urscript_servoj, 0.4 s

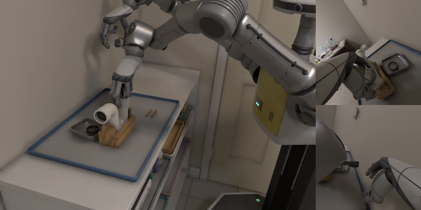R joints 100 63 -64 76 -87 78 -162, 688 -187 281, 0 1 -100, 94 35 0, 53, tips 13 16 134, 26 86 136, 6 86 136, -11 43 72. L joints 128 24 -111 88 110 -90 140, 657 4 139, 0 -1 -100, -41 -91 1, 64, tips 12 -11 134, 25 -90 136, 7 -91 135, -11 -44 71. Torso joints 572. Camera 604 824 539, -8 -88 -46, -100 7 4
servoj([1.7380, 1.1013, -1.1090, 1.3329, -1.5176, 1.3646, -2.8286]) # right
rq_move(124) # right
set_thumb([0.013, 0.016, 0.134]) # right
set_index([0.026, 0.086, 0.136]) # right
set_middle([0.006, 0.086, 0.136]) # right
set_ring([-0.011, 0.043, 0.072]) # right
servoj([2.2294, 0.4187, -1.9410, 1.5348, 1.9160, -1.5645, 2.4487]) # left
rq_move(98) # left
set_thumb([0.012, -0.011, 0.134]) # left
set_index([0.025, -0.090, 0.136]) # left
set_middle([0.007, -0.091, 0.135]) # left
set_ring([-0.011, -0.044, 0.071]) # left
set_torso([0.572])

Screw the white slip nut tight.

servoj([1.7368, 1.1021, -1.1090, 1.3361, -1.5183, 1.3629, -2.8268]) # right
rq_move(123) # right
set_index([0.025, 0.085, 0.136]) # right
set_ring([-0.011, 0.043, 0.071]) # right
servoj([2.2283, 0.3637, -1.9588, 1.4349, 2.0068, -1.6344, 2.5236]) # left
set_thumb([0.012, -0.010, 0.134]) # left
set_ring([-0.011, -0.044, 0.072]) # left
set_torso([0.573])
